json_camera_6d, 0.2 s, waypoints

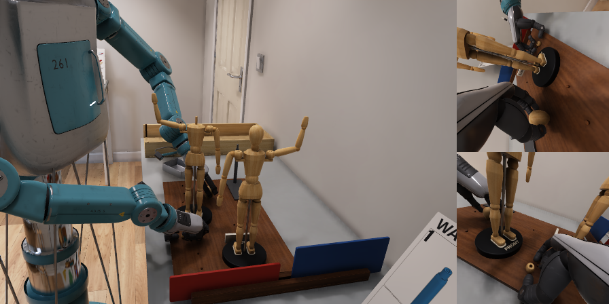R -114 230 890, -16 67 72, 97 -3 24, 19, tips 17 23 106, 17 71 107, 6 43 74. L -64 121 1083, 37 75 55, -47 -36 81, 30, tips 15 -25 124, 23 -70 125, 6 -70 125. Base. Camera 1333, 6 -93 -36
{"right": {"position": [-0.114, 0.230, 0.890], "rotation": [-0.178, -0.740, 0.649, 0.971, -0.026, 0.236], "gripper": 0.019, "thumb": [0.017, 0.023, 0.106], "index": [0.017, 0.071, 0.107], "middle": [0.006, 0.043, 0.074]}, "left": {"position": [-0.064, 0.121, 1.083], "rotation": [-0.801, 0.554, -0.225, -0.473, -0.356, 0.806], "gripper": 0.030, "thumb": [0.015, -0.025, 0.124], "index": [0.023, -0.070, 0.125], "middle": [0.006, -0.070, 0.125]}, "base": [0.000, 0.000, 0.000]}

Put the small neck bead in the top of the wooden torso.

{"right": {"position": [-0.114, 0.229, 0.890], "rotation": [-0.178, -0.740, 0.649, 0.971, -0.026, 0.237], "gripper": 0.010, "thumb": [0.017, 0.028, 0.106], "index": [0.017, 0.062, 0.108], "middle": [0.006, 0.043, 0.074]}, "left": {"position": [-0.064, 0.121, 1.083], "rotation": [-0.801, 0.554, -0.225, -0.473, -0.356, 0.806], "gripper": 0.012, "thumb": [0.015, -0.027, 0.125], "index": [0.023, -0.067, 0.126], "middle": [0.006, -0.066, 0.125]}, "base": [0.000, 0.000, 0.000]}
